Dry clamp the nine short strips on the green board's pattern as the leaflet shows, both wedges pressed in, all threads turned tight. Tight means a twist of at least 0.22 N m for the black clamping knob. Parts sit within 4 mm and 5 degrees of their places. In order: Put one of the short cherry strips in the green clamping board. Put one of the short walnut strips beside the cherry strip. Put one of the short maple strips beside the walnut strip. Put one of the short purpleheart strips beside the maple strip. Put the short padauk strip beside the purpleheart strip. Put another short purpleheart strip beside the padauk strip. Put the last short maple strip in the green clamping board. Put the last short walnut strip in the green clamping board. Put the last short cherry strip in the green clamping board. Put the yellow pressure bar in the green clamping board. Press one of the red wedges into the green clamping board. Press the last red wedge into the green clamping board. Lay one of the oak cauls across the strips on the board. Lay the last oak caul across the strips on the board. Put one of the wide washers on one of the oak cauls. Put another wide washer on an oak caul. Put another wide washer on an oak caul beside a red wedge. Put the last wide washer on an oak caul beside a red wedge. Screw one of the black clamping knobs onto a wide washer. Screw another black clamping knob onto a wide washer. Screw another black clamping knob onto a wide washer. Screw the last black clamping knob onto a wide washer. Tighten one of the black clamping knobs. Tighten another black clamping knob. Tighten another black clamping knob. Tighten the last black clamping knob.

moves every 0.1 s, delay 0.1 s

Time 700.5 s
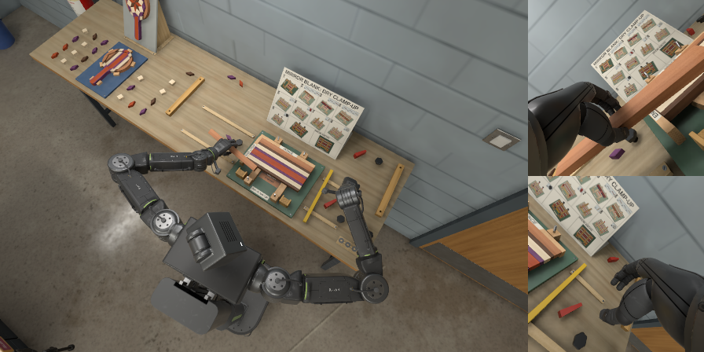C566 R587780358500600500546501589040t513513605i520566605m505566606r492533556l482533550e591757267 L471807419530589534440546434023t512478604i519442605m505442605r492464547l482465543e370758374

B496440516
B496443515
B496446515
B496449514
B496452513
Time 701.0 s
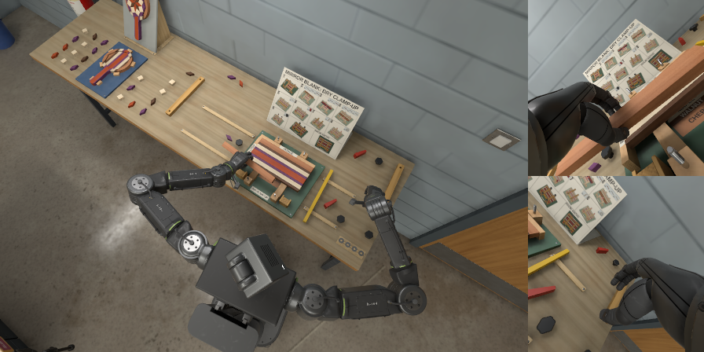C566 R611780349500600500540501591040t513513605i520566605m505566606r492533556l482533550e624757258 L491806402528589536444546431023t512478604i519442605m505442605r492464547l482465543e395758348

B496456512
B497460511
B497464510
B498467509
B498471508
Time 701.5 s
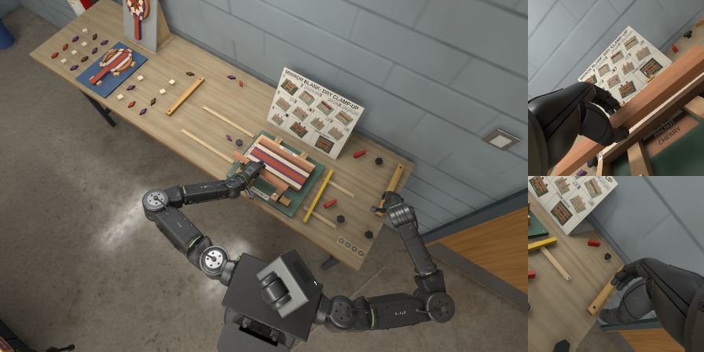C566 R625780344500600500537501593040t513513605i520566605m505566606r492533556l482533550e639757254 L503806393527589537447546429023t512478604i519442605m505442605r492464547l482465543e408758337

B498476506
B498480505
B499484504
B499489503
B499494502
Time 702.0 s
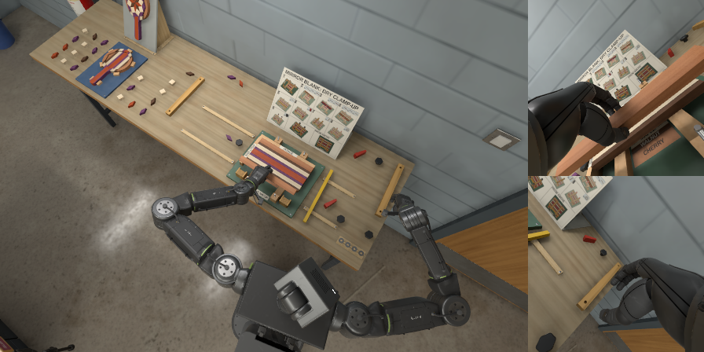C566 R633780341500600500535500594040t513513605i520566605m505566606r492533556l482533550e651757251 L510806387526589538448546428023t512478604i519442605m505442605r492464547l482465543e418758328

hold
hold
hold
hold
hold
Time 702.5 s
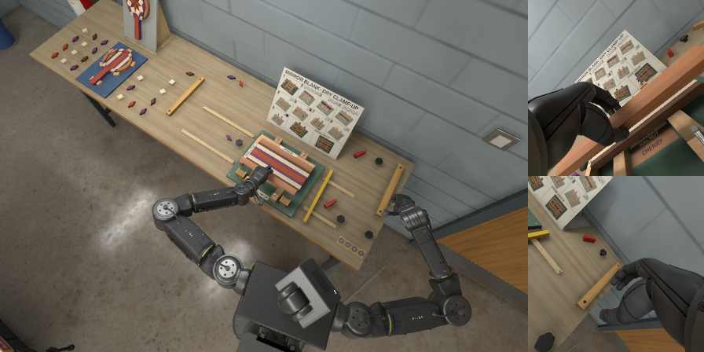C566 R633780341500600500535501594040t513513605i520566605m505566606r492533556l482533550e652757251 L510807387526589538449546427023t512478604i519442605m505442605r492464547l482465543e418758328

L500501499
L500514499498500501500
L500528500497500502500
L500536500497500502500
L500536500
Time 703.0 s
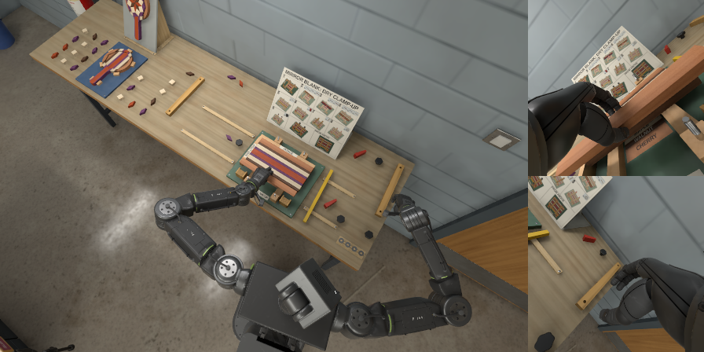C566 R633780341500600500535500594040t513513605i520566605m505566606r492533556l482533550e652757251 L510813387525590536448543426023t512478604i519442605m505442605r492464547l482465543e419760329

L499529499
L498521499
L497512500
L497506501t501486496i500506499m500507497
L497502501t500495499i500502500m500503499
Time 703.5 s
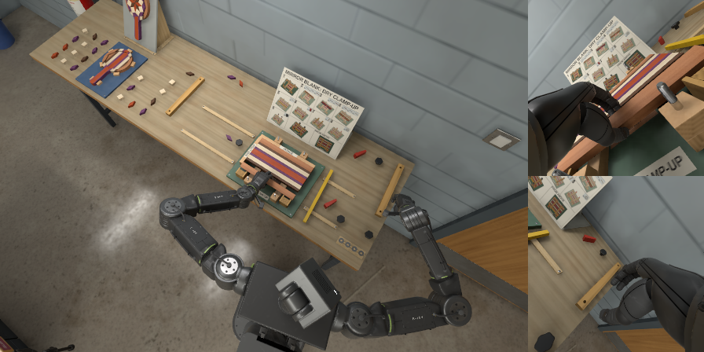C566 R633780341500600500535500594040t513513605i520566605m505566606r492533556l482533550e652757251 L510823388524591535448542426023t512478604i519442605m505442605r492464547l482465543e421764331

Lt500501500i500499500m500499500
Lt500501500m500499500
Lt500501500i500498500m500498500
Lt500502500i500498500m500498500
Lt500504500i500496500m500497500
